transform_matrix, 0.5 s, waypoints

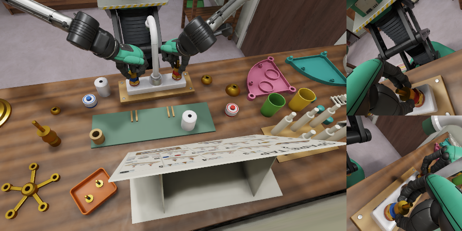R 412 -49 859, 0 -1 -100, -34 94 -1, 18, tips 14 31 124, 24 65 124, 5 63 124, -10 41 56, -22 41 52. L 408 104 860, 0 -1 -100, 96 27 0, 18, tips 16 -29 124, 23 -62 125, 7 -62 125, -9 -40 57, -21 -40 52. Base. Camera 887 -40 1335, -52 15 -84, 22 98 5
right matrix: -0.940 -0.341 0.003 0.412 -0.341 0.940 -0.014 -0.049 0.002 -0.015 -1.000 0.859; gripper: 0.018; thumb: 0.014 0.031 0.124; index: 0.024 0.065 0.124; middle: 0.005 0.063 0.124; ring: -0.010 0.041 0.056; little: -0.022 0.041 0.052
left matrix: -0.271 0.963 0.003 0.408 0.962 0.271 -0.012 0.104 -0.012 0.000 -1.000 0.860; gripper: 0.018; thumb: 0.016 -0.029 0.124; index: 0.023 -0.062 0.125; middle: 0.007 -0.062 0.125; ring: -0.009 -0.040 0.057; little: -0.021 -0.040 0.052
base: 0.000 0.000 0.000

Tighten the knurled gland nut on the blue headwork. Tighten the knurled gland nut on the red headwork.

right matrix: -0.971 0.241 0.000 0.410 0.241 0.971 -0.007 -0.047 -0.002 -0.007 -1.000 0.860; gripper: 0.023; thumb: 0.013 0.028 0.124; index: 0.024 0.067 0.124; middle: 0.006 0.066 0.124; ring: -0.010 0.041 0.057; little: -0.021 0.041 0.052
left matrix: 0.372 0.928 0.003 0.407 0.928 -0.372 -0.005 0.106 -0.004 0.004 -1.000 0.859; gripper: 0.023; thumb: 0.016 -0.027 0.124; index: 0.023 -0.065 0.125; middle: 0.007 -0.064 0.125; ring: -0.009 -0.040 0.058; little: -0.021 -0.040 0.053
